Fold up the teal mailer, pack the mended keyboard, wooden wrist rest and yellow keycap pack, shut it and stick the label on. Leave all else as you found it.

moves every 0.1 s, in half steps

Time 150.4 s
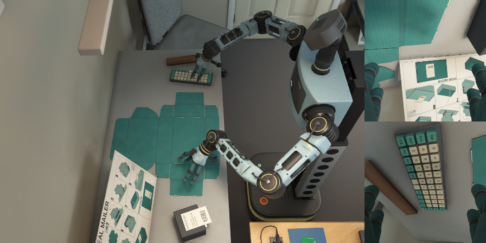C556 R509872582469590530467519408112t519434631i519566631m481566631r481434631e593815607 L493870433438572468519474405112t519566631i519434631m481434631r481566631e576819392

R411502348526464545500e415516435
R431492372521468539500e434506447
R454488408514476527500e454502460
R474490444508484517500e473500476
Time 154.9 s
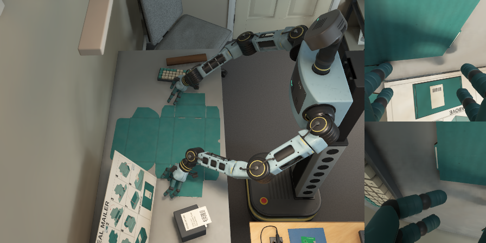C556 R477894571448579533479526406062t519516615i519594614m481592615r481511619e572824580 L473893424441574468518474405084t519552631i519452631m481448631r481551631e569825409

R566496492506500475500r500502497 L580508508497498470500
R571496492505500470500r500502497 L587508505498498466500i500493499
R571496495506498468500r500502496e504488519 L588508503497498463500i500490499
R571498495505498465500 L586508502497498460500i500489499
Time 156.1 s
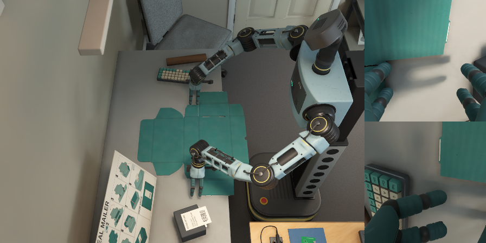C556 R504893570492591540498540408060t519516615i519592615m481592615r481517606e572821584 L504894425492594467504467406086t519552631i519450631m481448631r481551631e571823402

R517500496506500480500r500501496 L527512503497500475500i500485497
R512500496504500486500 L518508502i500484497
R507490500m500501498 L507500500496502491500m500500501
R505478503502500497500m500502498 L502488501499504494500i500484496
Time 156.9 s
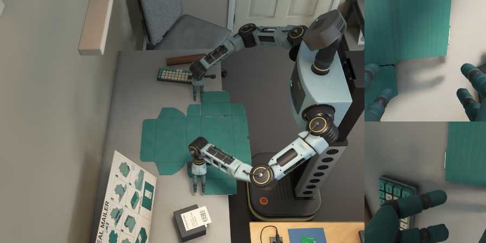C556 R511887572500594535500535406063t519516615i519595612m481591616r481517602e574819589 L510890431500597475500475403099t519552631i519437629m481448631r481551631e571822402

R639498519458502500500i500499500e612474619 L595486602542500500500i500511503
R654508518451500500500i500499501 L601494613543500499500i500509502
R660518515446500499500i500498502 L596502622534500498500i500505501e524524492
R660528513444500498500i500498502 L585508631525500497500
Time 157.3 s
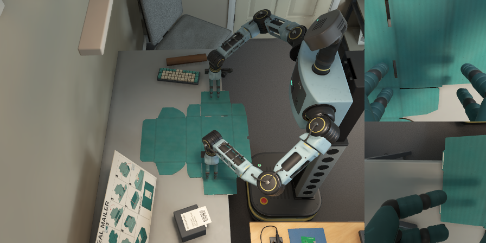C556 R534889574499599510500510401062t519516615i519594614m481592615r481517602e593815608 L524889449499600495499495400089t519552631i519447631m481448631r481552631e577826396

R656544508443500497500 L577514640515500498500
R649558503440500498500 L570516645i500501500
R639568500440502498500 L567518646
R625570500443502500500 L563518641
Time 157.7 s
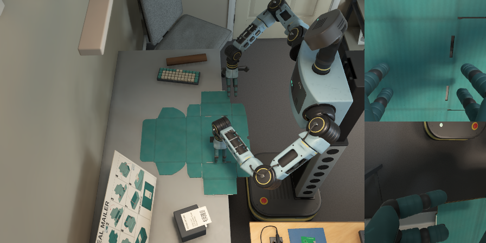C556 R557898573500598479500479402060t519516615i519592615m481592615r481517602e611804617 L535892471500600499499499400088t519552631i519448631m481448631r481552631e575831405

R598556502457502501500 L553522618
R568540505471502501500 L542528592
R538522503483502501500 L526536556
L514540527
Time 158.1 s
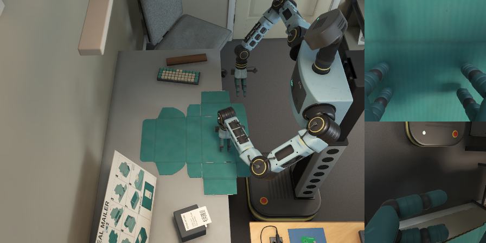C556 R567905574499593463499463407060t519516615i519592615m481592615r481517602e617800618 L541896486500600499499499400088t519552631i519448631m481448631r481552631e574835416

L506536509
L504528500
hold
hold
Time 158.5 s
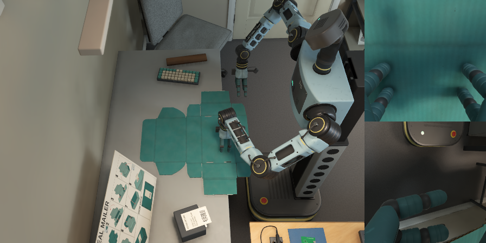C556 R568905574499593462499462407060t519516615i519592615m481592615r481517602e617800618 L541898486499600500500500400088t519553631i519449631m481449631r481552631e575836418

Lt500499500m500499500
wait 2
Lt500498501m500498500
Li500498500
R497500498 Lt500497501r500499501
Lm500497500
hold
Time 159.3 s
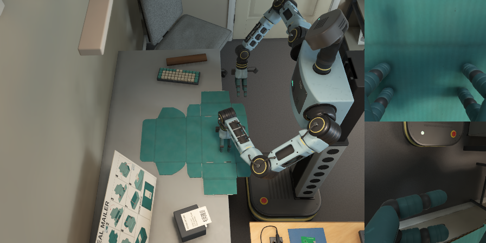C556 R568905574499593462499462407060t519516615i519592615m481592615r481517602e617800618 L541898487500600500500500400088t519553631i519449631m481449631r481552631e574836418

Lt500497501
hold
Lt500497501i500498501
Lm500497500
R501502498 Lt500496501
R500514496 L504522498
R498530492
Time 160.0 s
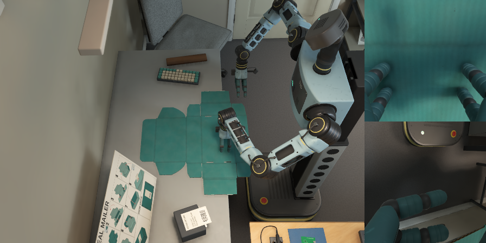C556 R568906573499593462499462407060t519516615i519592615m481592615r481517602e616801618 L541898486500600500499500400088t519553631i519448631m481447631r481552631e574836418

R495556485
R494572475500498500500
R494564461 Li500497500
R495538447503498499500 Lm500499500
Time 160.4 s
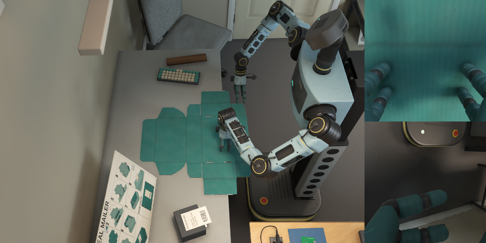C556 R567916569500592462500462408060t519516615i519592615m481592615r481517602e613809616 L541898486500600500499500400088t519553631i519448631m481447631r481552631e574836418

R497494448 Lm500501500
R499454457506500501500
R498422466509500501500 Lt500495500
R498406466509500501500
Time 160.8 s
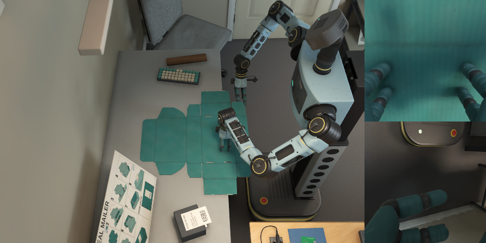C556 R567909563500594465500465406060t519516615i519592615m481591616r481517602e613809616 L541898486500600500499500400087t519552631i519448631m481447631r481552631e574836418

R498406454512500500500
R499414441513500499500 Lm500501500
R499432422513500499500m500502498
R501448408513500499500i500501499
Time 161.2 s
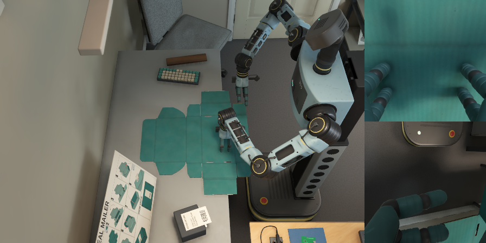C556 R567897554500596472500472404060t519516615i519592616m481591616r481517602e613805617 L541898486500600500499500400086t519551631i519448631m481447631r481552631e574836418

R500476398513500501500m500501499 Lt500497501i500496500m500501500
R498502397513500501500m500502498e443574462 Lm500502500
R497528406513500501500
R499542422512500500500m500502498 Lt500498501
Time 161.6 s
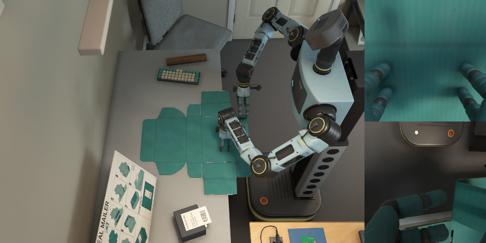C556 R566897539500598479500479402061t519516615i519592615m481592615r481517602e605815612 L541898486500600500499500400086t519551631i519448631m481448631r481552631e574836418

R500540448510500499500m500503498
R501528475504500500500m500503497
R501510517497500501500 Lr500499501
R500494552488500500500m500499500 Lm500502501
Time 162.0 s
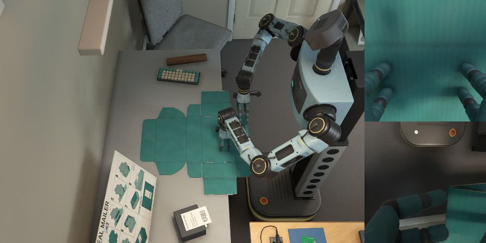C556 R567901536500598481500481402061t519516615i519593615m481596612r481517602e602822608 L541898487500600500499500400086t519551631i519449631m481448631r481552631e574836418

R503486586481500500500m500500499 Li500495500
R506490603475498499500i500499501m500498502 Lt501499501
R515516597468500499500m500498502
R523548580464500501500
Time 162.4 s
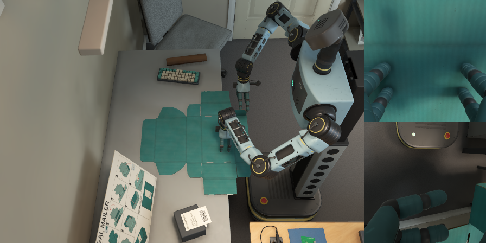C556 R569901550501594467500467406060t519516615i519592615m481593614r481517602e610810615 L541898487500600500499500400086t519552632i519449631m481448631r481553631e574836418

R523582550461502502500
R521602520461502502500 Lr500498500
R513606487466502502500 Lt500499500i500494500
R507594459473502502500
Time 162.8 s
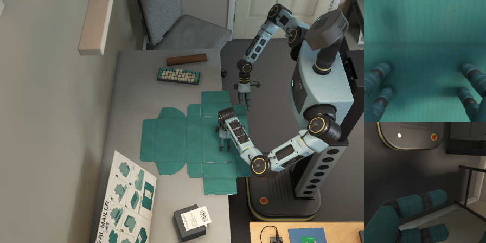C556 R572916552501585448500448415060t519516615i519592615m481592615r481517602e613812615 L541898487500600500499500400087t519551631i519449631m481448631r481553631e574836418

R502568437480500502500
R502538426487500501500
R503504431 Li500494499
R506478445 Lt501500500
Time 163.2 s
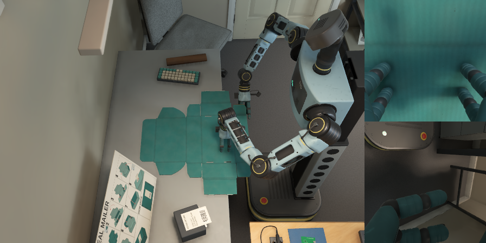C556 R572922542500581442500442419060t519516615i519592615m481592615r481517602e610822610 L541898487500600500499500400087t519551631i519448632m481448631r481552631e574836418

R503452464502500501500
R501432484507500500500 Li500494499
R492420495514500500500m500503498
R485414502522500499500m500509492 Lr500497500
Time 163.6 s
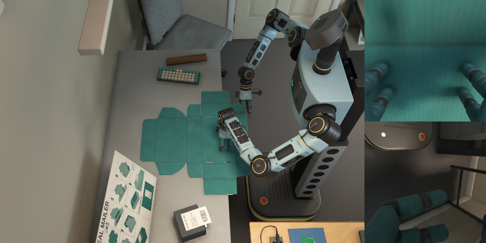C556 R572912540500584446500446416060t519516615i519592615m481583623r481517602e610818613 L541898487500600500499500400091t519552631i519445631m481449631r481553631e574836418

R472414506528498501500m500511491
R462416507534500502500m500511491 Li500499500r500496501
R453420508537500502500m500508493 Lt500499501i500501500m500500501
R445428508538500500500m500505495
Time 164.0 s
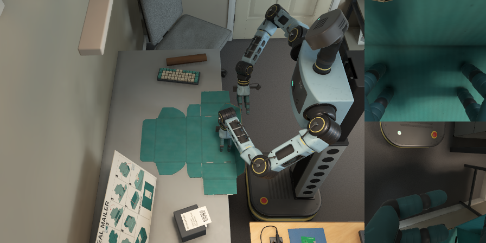C556 R567900542500592461500461408060t519516615i519592615m481585621r481517602e609813614 L541898487499600500499500400093t519553631i519443631m481449631r481552631e574836418

R446442507533500500500m500504496e463498491 Li500503500
R455456507528500501500m500505496 Li500503500
R479476511m500509493 Li500504500m500499500
R505492522512502500500m500510491
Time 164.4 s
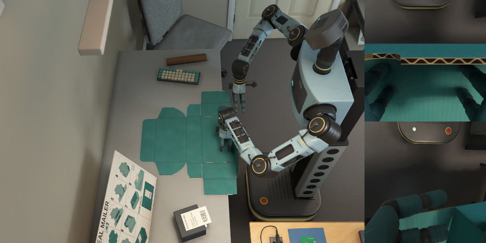C556 R561894543500597475501475403060t519516615i519592615m481589618r481517602e605812613 L541898487499600500499500400090t519552631i519446631m481449631r481552631e574836418

R528504550507502500500m500510491 Li500503501m500499501
R535510581507502500500m500506494 Lt500499500
R510504601510502499500 Li500503501
R474496609513502499500m500500499
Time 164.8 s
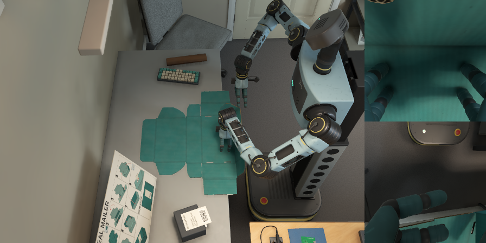C556 R565895555499598479501479402060t519516615i519592615m481595612r481517602e610807616 L541898487499600500499500400090t519552631i519446631m481449631r481552631e574836418

R429484599515502498500m500499501 Li500504501
R393478584517500499500m500499502
R366478563519500500500m500500501 Lt500499501
R353482547519500500500 Li500505501
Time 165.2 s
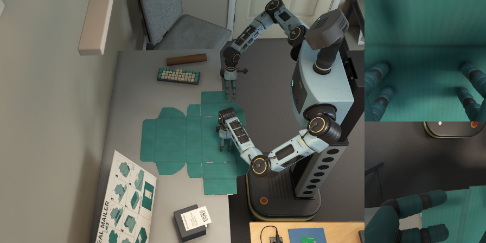C556 R549892569500599487500487401060t519516615i519592615m481593614r481517602e608806616 L541898487499600500499500400090t519552631i519447631m481449631r481552631e574836418

R343488532517500499500 Lm500498500r500498500
R340494522516500501500 Li500505500
R338496514516500501500m500501499e390542427
R337498511515500502500e384532413
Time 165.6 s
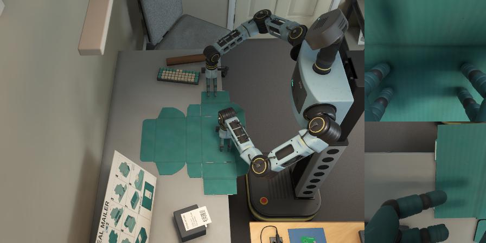C556 R524892573501600495500495400060t519516615i519592615m481593614r481517602e593814607 L541898487500600500499500400088t518553631i519448631m481449631r481552631e574836418

R338500510515500502500e381522400 Lm500497500
R345500509513500501500 Lt500498501
R371500507512500503500 Li500503501r500499501
R402498505511500502500
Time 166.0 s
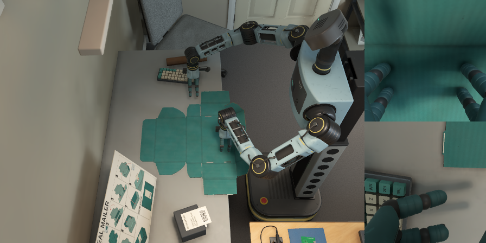C556 R501892575501600501500501400060t519516615i519592615m481594614r481517602e575817591 L541898487500600500500500400087t518552631i519449631m481449631r481551631e574836418

R442498502
Li500502501
R488500500 Lm500497500
Lt500498500r500501500
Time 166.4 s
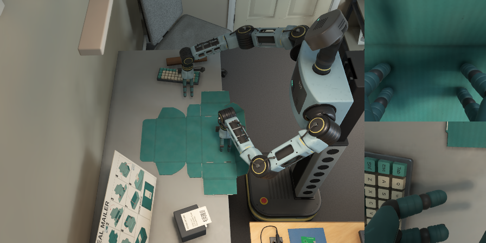C556 R496892576500600503500503400060t519516615i519592615m481594614r481517602e569817583 L541898487500600500500500400087t518552631i519449631m481448631r481551631e574836418

hold
hold
L503520495500500504500
L505518496500500512500m500497500
L506516494500500526500m500497500
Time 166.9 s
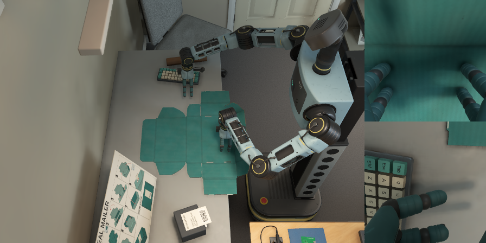C556 R496892576500600503500503400060t519516615i519592615m481594614r481517602e569817583 L541898487498600500500500400087t518552631i519449631m481447631r481551631e575837418

L509516494499500539500i500501501
L509516494500500549500m500499500r500501500
R500500496 L509516494500500552500
R500502488497500501500 L506516494500500545500t501498500m500501500r500502500
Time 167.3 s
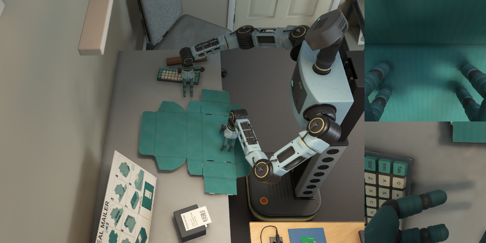C556 R496891576500600503500503400060t519516615i519592615m481594614r481517602e569817583 L542898487475597500500500400087t518552631i519448631m481445631r481551631e578838414

R499506476496500500500 L505516496500500533500
R499510450488500500500 L500516496501500522500
R500516425484500499500 Lt500499501m500502500
R502518400478500501500 L498516496500500504500r500502500
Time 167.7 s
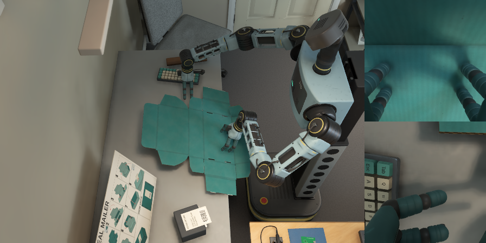C556 R496893570500600499500499400060t519516615i519592615m481594614r481517602e568818581 L543898487460592501499500400087t519552631i519448631m481446631r481551631e580839412

R503520386474500500500 Li500501501r500503500
R502518381474500500500i500501499
R503516386477500500500 Li500500501m500501500
R503512405481500500500 L494516494500500493500
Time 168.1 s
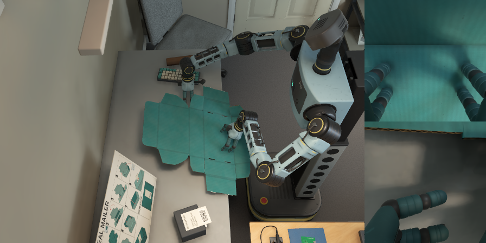C556 R496896552500599486500486401060t519516615i519592615m481594614r481517602e568821576 L543898487459591500499500400087t519553631i519449631m481447631r481552631e580839412

R502508433486500500500 L493516493500500486500i500499501m500501500
R501506461i500499500 L490516494499500471500
R500504477m500502498 L490518494498500458500i500499500e479486515
Rm500503497 L488520493499500450500t500500499
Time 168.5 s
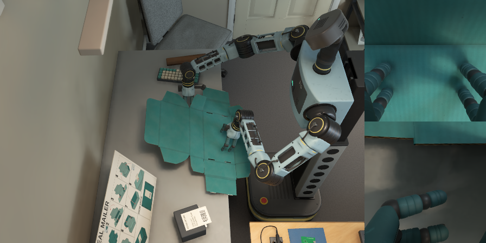C556 R496897544500598479500479402056t519516615i519588618m481594614r481517602e567823574 L543898487470595500499500400086t519551632i519449632m481448630r481553631e578838413

R503498488i500506495 L488524493499500445500t500501499
R514488490i500507494e508496524 L489528491499500452500i500499499m500500501r500500501
R530480490e518496547 L491532492498500461500r500499501
R549476490i500509493 L492534490498500473500m500499502r500498502
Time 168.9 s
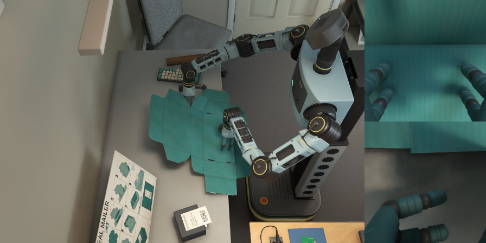C556 R498896544500598479499479402053t519516615i519585621m481596611r481517602e568823576 L542897487492600500500500400087t519552631i519448631m481449630r481555630e575836416

R563476490i500509493m500499502 L495536490r500497502
R559480492i500510492m500498502 Lm500498502
R545484495i500511491 Lm500498502r500496502
R520488513507498500500i500507494
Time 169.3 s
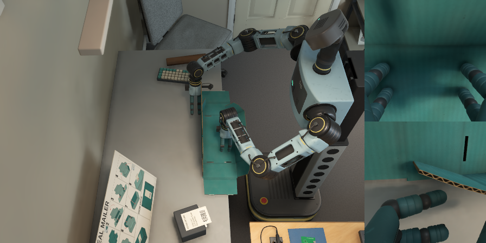C556 R506893542499598480499480402059t519516615i519591617m481595613r481517602e574823585 L541898487497600500500500400088t519552631i519447631m481448631r481553631e574836418

R498492529513498499500i500504496m500498501 Lr500497502
R485494554517498499500i500503497
R482496574517500499500i500502498m500498502 Lt500501501
R499498584512510500500i500501498 Li500502501
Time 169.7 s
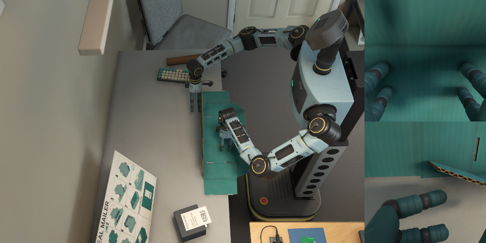C556 R505892549500599486499486401064t519516615i519595612m481593614r481517602e573821586 L541898487499600500500500400088t519551631i519447631m481447631r481552631e574836418

R522500582507520500500i500501499 Lm500500501
R551498558503534499500i500499501 Lt499501500
R570494527503544499500i500497503 Lm500500501
R580490489500550500500i500498502 Lt499501500
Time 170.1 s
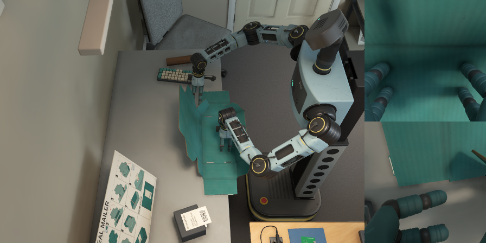C556 R511892559498599490483489402062t519516615i519594613m481592615r481517602e580820595 L541898487499600500500500400088t519552631i519448631m481448631r481553632e574836418

R579490460500552500500
R569490435500546500500i500499500e527498524 Lr500496500
R555492423501540498500
R537494426499530497500i500499500
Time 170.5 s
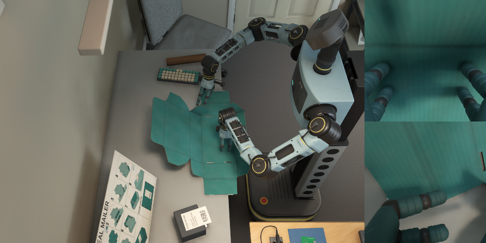C556 R522890552495599491459490410060t519516615i519591615m481592615r481517602e586820600 L541898487499600500500500400088t519552631i519447631m481448632r481553631e574836418

R523498444498520499500i500501499 Li500502500
R511500479497506501500i500504497
R504502517494494501500i500502499
R497504557492482502500i500500501 Lm500501500
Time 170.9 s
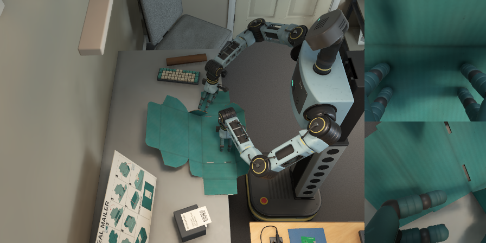C556 R525890547494599490452489413061t519516615i519593614m481592615r481517602e586821600 L541898487499600500500500400087t518552631i519448631m481447631r481552631e574836418

R495506584491476504500i500499501
R494506586491476504500i500499501 Lt500502500r500496500
R496504571493480503500 Lt500502501i500502501
R497502546
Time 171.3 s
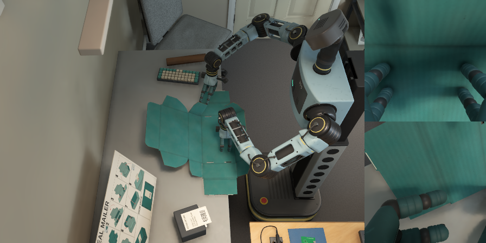C556 R525890559494599484464483408060t519516615i519592616m481592615r481517602e591818605 L541898487500600500500500400088t518552631i519448631m481448631r481552631e574836418

Lr500496501
R497502508500496500500i500501499
Li500501501
Lr500498501
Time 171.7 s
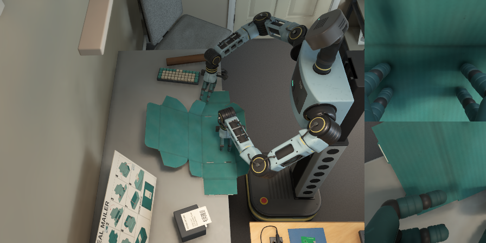C556 R524891562494598483467482407060t519516615i519592615m481592615r481517602e592817606 L541898487500600500500500400087t518552632i519448631m481448631r481551631e574836418

R499500497 Lt500501500
Lr500499501
Li500501501
R499494497t500470514i500454517m500455517r500457527
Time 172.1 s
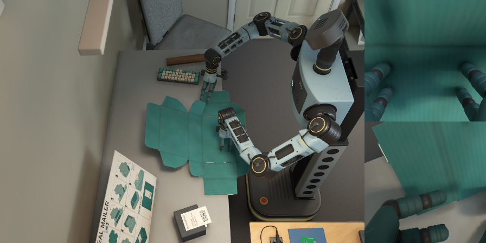C556 R524891562494598483467482407060t519515615i519592616m481591616r481517603e592817606 L541898487500600500500500400087t518552632i519448631m481448631r481551631e574836418

R499486494t500449516i500444516m500445516r500447528
R497468489r500458522 Lr500500501
R499448483t500473504m500473501r500472508 Li500500501
R497434475503498499500t500490500m500489499r500487502 Lt500501499
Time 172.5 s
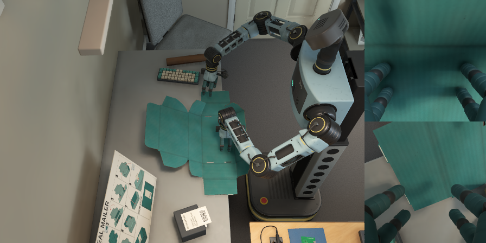C556 R524885560494598484467482407057t519466631i519539631m481539632r481469631e592816606 L541898487500600500500500400087t518552632i519448631m481448631r481551631e574836418

R496432465506494499500 Lr500501500
R490440451508486498500
R485454434511476497500
R481468422515468498500 Lt500499500
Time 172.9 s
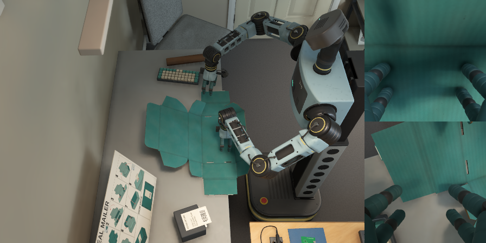C556 R523876553496599487474487404057t519464631i519537631m481536631r481464631e588815605 L541898487499600500500500400088t518553631i519448631m481448631r481551631e574836418

R479476413518462497500 Lr500502501
R479484413519462496500e428504434 Lt500499501
R479494421518464497500
R484510436514472497500 Lr500503501
